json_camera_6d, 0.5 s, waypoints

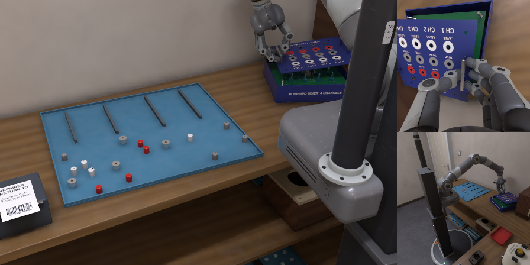R 272 -276 1575, 38 76 53, -92 35 15, 12, tips 0 -14 175, 30 11 178, 0 22 178, -30 10 177. Base. Camera 1549, 0 -84 -55
{"arm": {"position": [0.272, -0.276, 1.575], "rotation": [0.069, 0.549, -0.833, -0.924, 0.350, 0.154], "gripper": 0.012, "thumb": [0.000, -0.014, 0.175], "index": [0.030, 0.011, 0.178], "middle": [0.000, 0.022, 0.178], "ring": [-0.030, 0.010, 0.177]}, "base": [0.000, 0.000, 0.000]}

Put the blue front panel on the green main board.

{"arm": {"position": [0.272, -0.280, 1.573], "rotation": [0.068, 0.542, -0.837, -0.946, 0.302, 0.119], "gripper": 0.000, "thumb": [0.000, 0.017, 0.157], "index": [0.030, -0.005, 0.170], "middle": [0.000, 0.001, 0.169], "ring": [-0.030, -0.004, 0.170]}, "base": [0.000, 0.000, 0.000]}
